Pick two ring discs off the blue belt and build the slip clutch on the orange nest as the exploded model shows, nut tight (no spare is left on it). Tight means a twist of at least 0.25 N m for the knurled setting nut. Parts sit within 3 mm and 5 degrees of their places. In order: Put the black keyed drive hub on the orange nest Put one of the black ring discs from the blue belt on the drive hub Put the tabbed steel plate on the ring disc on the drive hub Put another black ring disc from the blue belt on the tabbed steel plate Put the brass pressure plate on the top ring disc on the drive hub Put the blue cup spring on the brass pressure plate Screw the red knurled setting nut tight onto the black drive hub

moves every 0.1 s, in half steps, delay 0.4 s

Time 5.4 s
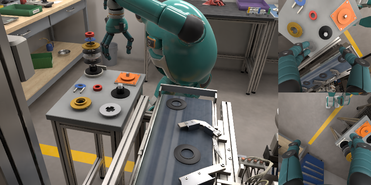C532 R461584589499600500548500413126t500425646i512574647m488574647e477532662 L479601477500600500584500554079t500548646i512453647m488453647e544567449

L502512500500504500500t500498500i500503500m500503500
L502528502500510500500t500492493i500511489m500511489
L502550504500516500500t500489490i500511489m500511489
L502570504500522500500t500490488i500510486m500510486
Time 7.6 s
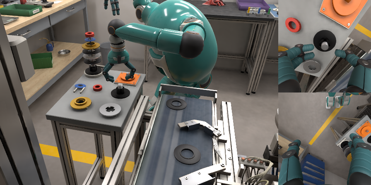C532 R461584589499600499548500412126t500425646i512574647m488574647e477532662 L480635479500600500598500517049t500533629i512468631m488467631e546580445

L500546498
L500536500
L500522500
L500510500
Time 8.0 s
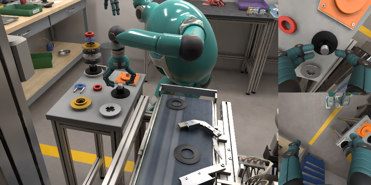C532 R461584589499600500548500412126t500425646i512574647m488574647e477532662 L480643479500600500598500517049t500533629i512467631m488467631e546584445

hold
hold
hold
Lt500496500i500505500m500506500
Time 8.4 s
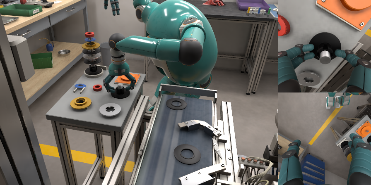C532 R461584589499600500548500412126t500425646i512574647m488574647e477532662 L480649479500600500598500517049t500533629i512467631m488467631e546586444

hold
Li500505500
Lt500494500i500505500m500505500
Li500505500m500505500
Lt500496500i500505500m500505500
Lt500497500i500505500m500505500
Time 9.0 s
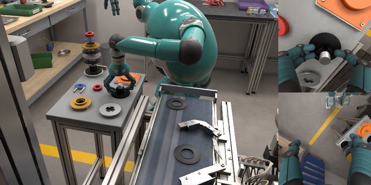C532 R461584589499600500548500412126t500425646i512574647m488574647e477532662 L480649479500600500598500517041t500530629i512471631m488472631e546586444

Lt500503500i500505500m500500499
Lt500500499i500502499m500502499
Lt500493496i500505497m500506497
L500496500t500489496i500506497m500508497
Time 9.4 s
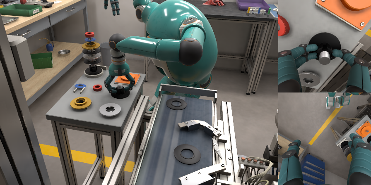C532 R461584589499600500548500412126t500425646i512574647m488574647e477532662 L480649479500600500598500517032t500526630i512477631m488477631e546586444

L500486500t500492497i500505498m500506498
L500466500500502502500t500491496i500506497m500507497
L500448500500510500500
L503438514500518500500t500489496i500509497m500510497e496472504
